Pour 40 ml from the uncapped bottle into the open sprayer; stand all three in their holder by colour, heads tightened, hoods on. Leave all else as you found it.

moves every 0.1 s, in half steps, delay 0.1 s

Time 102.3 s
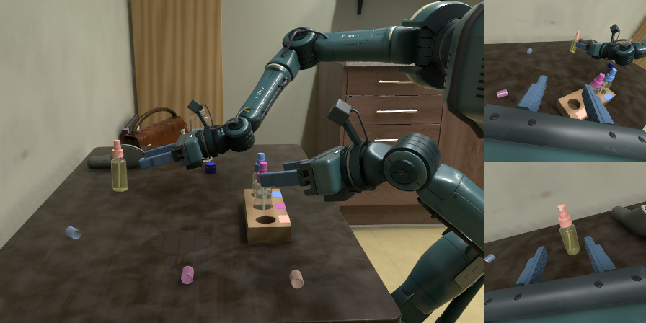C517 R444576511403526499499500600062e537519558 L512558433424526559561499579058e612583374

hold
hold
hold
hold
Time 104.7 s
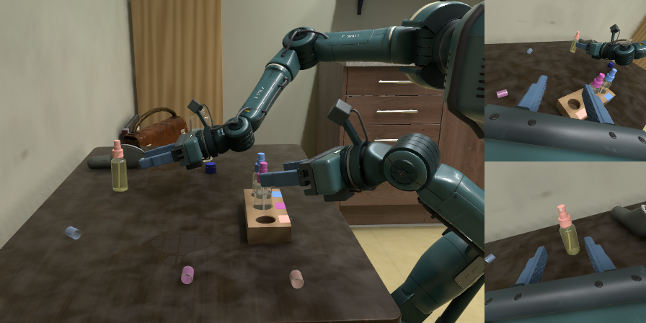C517 R444576511403526499499500600062e537519558 L512558433424526559561499579058e612583374

hold
hold
hold
hold
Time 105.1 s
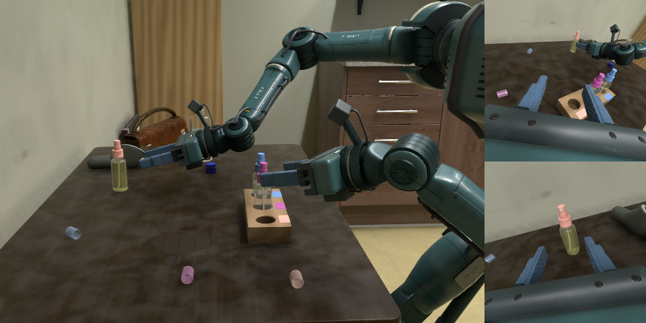C517 R444576511403526499499500600062e537519558 L512558433424526559561499579058e612583374

hold
hold
hold
hold
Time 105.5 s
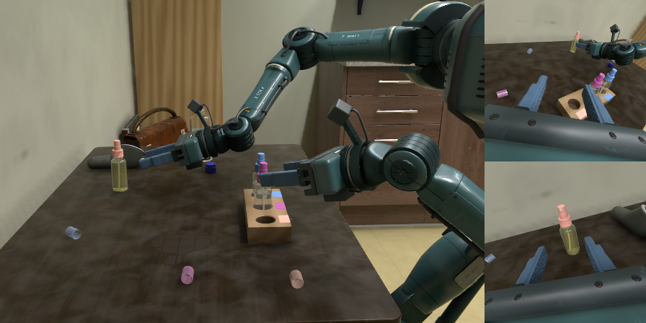C517 R444576511403526499499500600062e537519558 L512558433424526559561499579058e612583374

hold
hold
hold
hold
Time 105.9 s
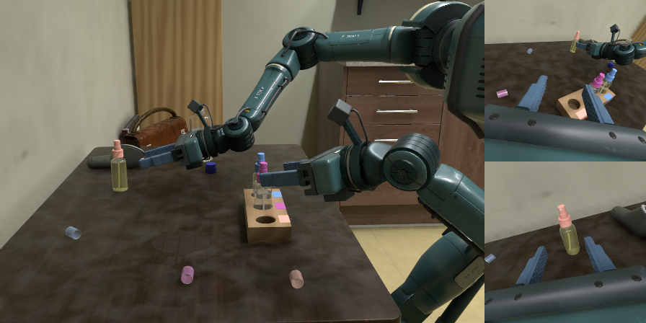C517 R444576511403526499499500600062e537519558 L512558433424526559561499579058e612583374

hold
hold
hold
R492506501
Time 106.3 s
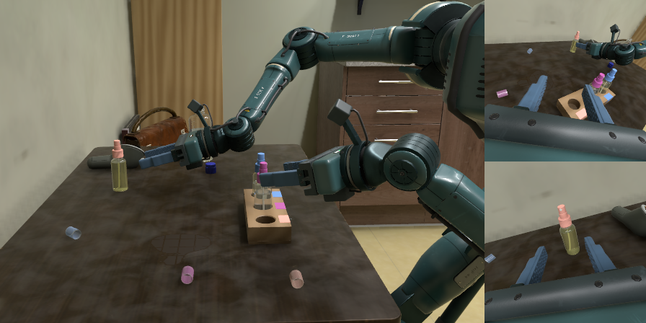C517 R444576511403526499499500600062e537519558 L512558433424526559561499579058e612583374

R482510505502500502500
R469518507
R456522506502500500500
R448526503
